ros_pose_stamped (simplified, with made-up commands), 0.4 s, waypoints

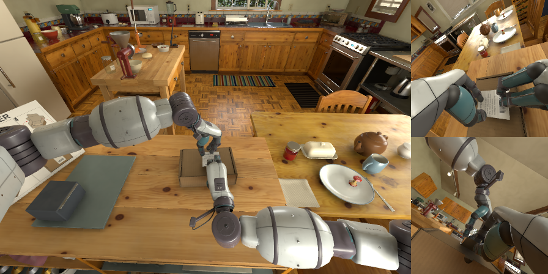R 607 53 111, 84 17 -51, 50 10 86, 0, tips 22 45 152, 29 62 154, 6 61 154. L 676 85 117, -3 12 -99, -67 74 11, 21, tips 21 -37 154, 30 -78 154, 5 -79 154. Base. Head 9 41. Camera 164 13 648, 74 11 -66, 15 -99 0
right_pose: {position: {x: 0.6070, y: 0.0526, z: 0.1113}, orientation: {x: 0.551, y: 0.671, z: 0.384, w: 0.314}}
right_gripper: {position: 0.0000}
right_thumb: {thumb_x: 0.0218, thumb_y: 0.0449, thumb_z: 0.1525}
right_index: {index_x: 0.0291, index_y: 0.0617, index_z: 0.1537}
right_middle: {middle_x: 0.0062, middle_y: 0.0612, middle_z: 0.1541}
left_pose: {position: {x: 0.6761, y: 0.0849, z: 0.1173}, orientation: {x: -0.359, y: 0.931, z: 0.061, w: 0.009}}
left_gripper: {position: 0.0208}
left_thumb: {thumb_x: 0.0214, thumb_y: -0.0373, thumb_z: 0.1538}
left_index: {index_x: 0.0297, index_y: -0.0784, index_z: 0.1544}
left_middle: {middle_x: 0.0054, middle_y: -0.0785, middle_z: 0.1542}
base: {forward: 0.0000, left: 0.0000, turn_left: 0.000}
head: {pan: 0.151, tilt: 0.720}

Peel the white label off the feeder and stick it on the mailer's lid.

right_pose: {position: {x: 0.6087, y: 0.0503, z: 0.1107}, orientation: {x: 0.551, y: 0.672, z: 0.384, w: 0.314}}
right_thumb: {thumb_x: 0.0219, thumb_y: 0.0503, thumb_z: 0.1511}
right_index: {index_x: 0.0290, index_y: 0.0578, index_z: 0.1523}
right_middle: {middle_x: 0.0064, middle_y: 0.0585, middle_z: 0.1528}
left_pose: {position: {x: 0.6768, y: 0.0821, z: 0.1168}, orientation: {x: -0.358, y: 0.932, z: 0.061, w: 0.009}}
left_gripper: {position: 0.0212}
left_thumb: {thumb_x: 0.0215, thumb_y: -0.0374, thumb_z: 0.1538}
left_index: {index_x: 0.0298, index_y: -0.0788, index_z: 0.1546}
left_middle: {middle_x: 0.0054, middle_y: -0.0786, middle_z: 0.1542}
base: {forward: 0.0001, left: -0.0001, turn_left: 0.000}
